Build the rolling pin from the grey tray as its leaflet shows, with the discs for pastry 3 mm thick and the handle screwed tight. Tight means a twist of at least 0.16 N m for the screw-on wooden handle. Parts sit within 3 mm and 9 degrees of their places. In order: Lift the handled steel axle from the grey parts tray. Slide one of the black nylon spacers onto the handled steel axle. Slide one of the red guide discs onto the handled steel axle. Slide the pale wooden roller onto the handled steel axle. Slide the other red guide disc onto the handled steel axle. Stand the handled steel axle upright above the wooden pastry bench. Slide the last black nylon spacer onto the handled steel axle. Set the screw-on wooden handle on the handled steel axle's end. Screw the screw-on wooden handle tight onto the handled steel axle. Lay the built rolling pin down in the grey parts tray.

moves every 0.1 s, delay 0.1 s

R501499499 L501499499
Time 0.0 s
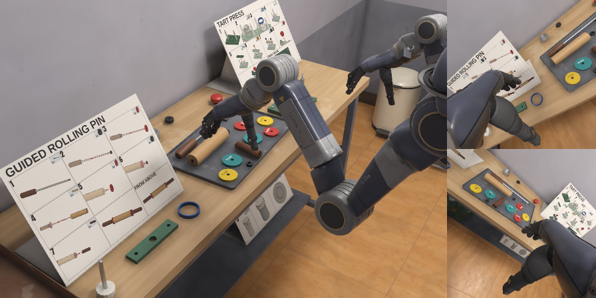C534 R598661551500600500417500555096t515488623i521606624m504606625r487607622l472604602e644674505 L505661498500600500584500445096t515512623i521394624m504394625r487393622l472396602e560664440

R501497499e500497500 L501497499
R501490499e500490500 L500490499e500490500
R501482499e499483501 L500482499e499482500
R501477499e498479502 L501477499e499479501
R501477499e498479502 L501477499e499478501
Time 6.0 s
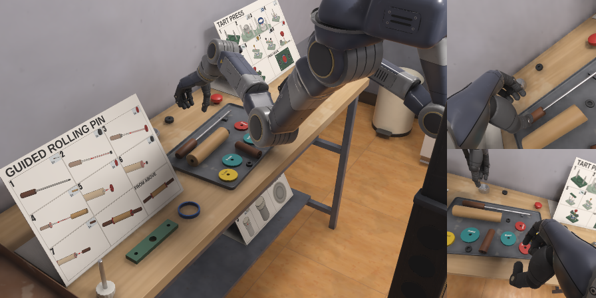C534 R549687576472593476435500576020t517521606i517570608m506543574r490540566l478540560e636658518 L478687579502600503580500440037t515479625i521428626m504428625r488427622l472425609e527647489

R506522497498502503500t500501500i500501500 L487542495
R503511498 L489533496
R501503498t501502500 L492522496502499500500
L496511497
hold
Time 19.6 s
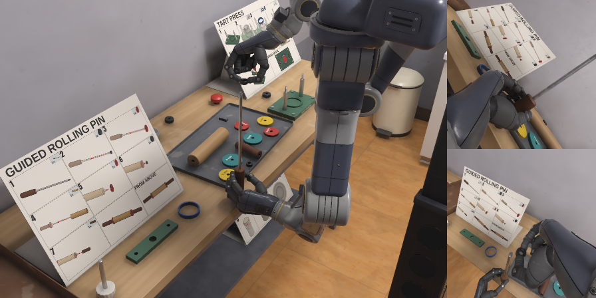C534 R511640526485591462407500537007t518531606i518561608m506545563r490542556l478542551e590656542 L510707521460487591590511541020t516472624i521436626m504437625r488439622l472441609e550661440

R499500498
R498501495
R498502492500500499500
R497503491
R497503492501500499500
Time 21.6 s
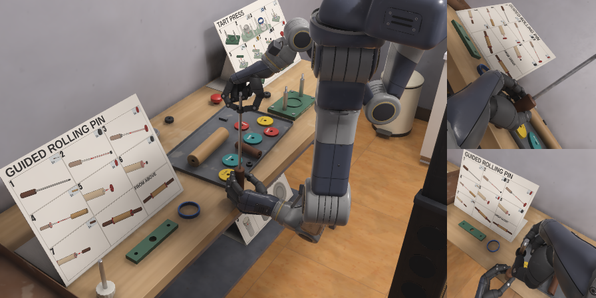C534 R509660522487592462407502537006t518531606i518561608m506545563r490542556l478542551e603660538 L510707521460487591590511541020t515472624i521436626m504437625r487439621l472441609e550661440

R500544499
R501544500
R501544500
R501543500
R501539500
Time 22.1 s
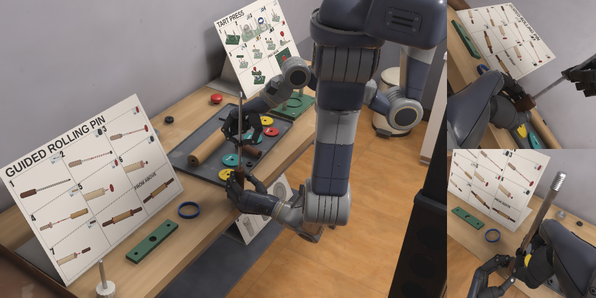C534 R509685522487592462407502537007t518531606i518561608m506545563r490542556l478542551e616662535 L510707521460487591590511541020t515472624i521436626m504437625r487439621l472441609e550661440

R500532500t499505497i502492496r500501500
R500523500
R501515500
R501507500
hold
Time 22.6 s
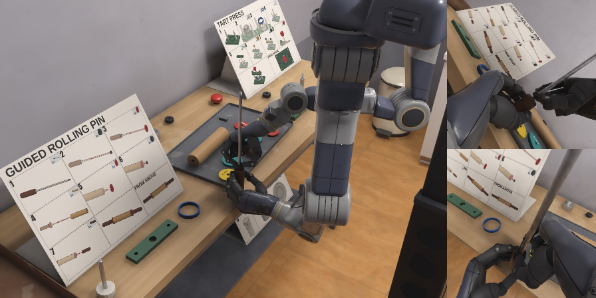C534 R509701522486592462407501537006t518531606i519561608m506545563r490543556l478542551e619662534 L510707521460487591590511541020t515472624i521436626m504437625r487439621l472441609e550661440

R500500500
hold
Rt499503498i500494497
Rt500501499i500498499
R500499500t500499500i500501500
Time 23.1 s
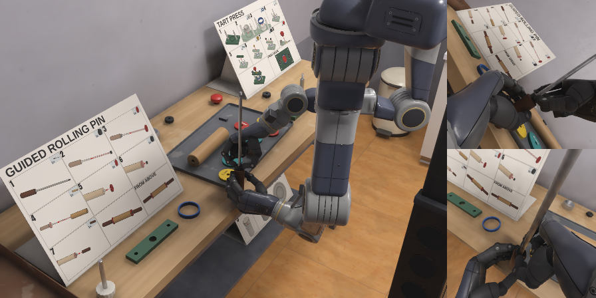C534 R510701522486592462407501537006t518531606i518561608m506545563r490543556l478542551e619662534 L510707521460487591590511541020t515472624i521436626m504437625r487439621l472441609e550661440

Rt500497500i501502500 Ll499501500
Rt500496502i500504500
Rt500495501i500504500
Rt498490500i498512499m500499505r500498503l501498503
Rt497487504i497517504m500500506r500497504l500499503
